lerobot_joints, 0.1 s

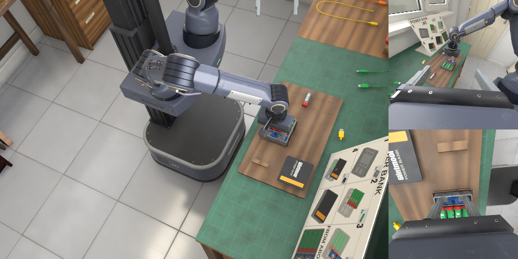R joints 7 43 16 87 143 -59 117, 529 -191 38, 1 0 -100, -100 0 -1, 52. L joints -10 -3 -12 116 52 57 80, 407 101 301, 33 -85 -42, -92 -38 4, 110. Torso joints 428. Base. Camera 750 -836 1270, -34 38 -86, 87 46 -15
{"right_j1.pos": 7.0, "right_j2.pos": 42.6, "right_j3.pos": 16.3, "right_j4.pos": 87.5, "right_j5.pos": 143.1, "right_j6.pos": -58.6, "right_j7.pos": 116.7, "right_grip.pos": 47, "left_j1.pos": -9.5, "left_j2.pos": -2.7, "left_j3.pos": -12.3, "left_j4.pos": 115.9, "left_j5.pos": 52.1, "left_j6.pos": 56.8, "left_j7.pos": 80.3, "left_grip.pos": 100, "t1.pos": 427.8, "forward.pos": 0.0, "left.pos": 0.0, "turn_left.pos": 0.0}

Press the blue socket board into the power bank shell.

{"right_j1.pos": 7.0, "right_j2.pos": 42.7, "right_j3.pos": 16.3, "right_j4.pos": 87.5, "right_j5.pos": 143.0, "right_j6.pos": -58.5, "right_j7.pos": 116.7, "right_grip.pos": 39, "left_j1.pos": -9.5, "left_j2.pos": -2.7, "left_j3.pos": -12.3, "left_j4.pos": 115.9, "left_j5.pos": 52.1, "left_j6.pos": 56.8, "left_j7.pos": 80.3, "left_grip.pos": 100, "t1.pos": 427.9, "forward.pos": 0.0, "left.pos": 0.0, "turn_left.pos": 0.0}
